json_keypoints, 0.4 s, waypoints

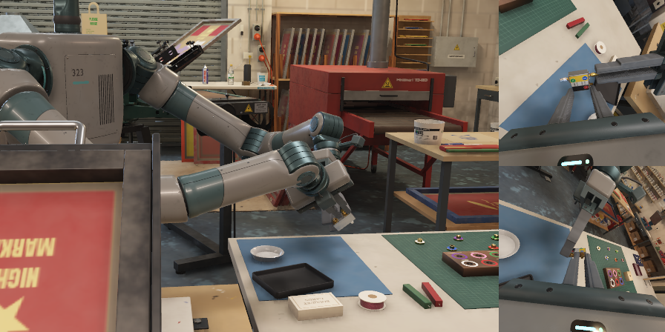R 740 105 135, 12 83 -55, 80 25 54, 13. L 709 136 90, 26 -56 -79, -11 -83 55, 40. Camera 1078 -1106 502, -42 88 -21, 90 43 2
{"right": {"points": [725.9, 6.0, 201.1, 726.7, 101.2, 126.1, 753.4, 109.3, 144.1]}, "left": {"points": [677.1, 202.9, 184.4, 705.3, 111.0, 106.5, 712.0, 161.1, 73.3]}}

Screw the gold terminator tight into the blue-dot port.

{"right": {"points": [725.2, 5.4, 200.7, 740.0, 95.9, 121.5, 738.7, 114.3, 149.2]}, "left": {"points": [677.1, 203.0, 184.6, 707.5, 127.5, 95.9, 709.9, 144.7, 84.4]}}
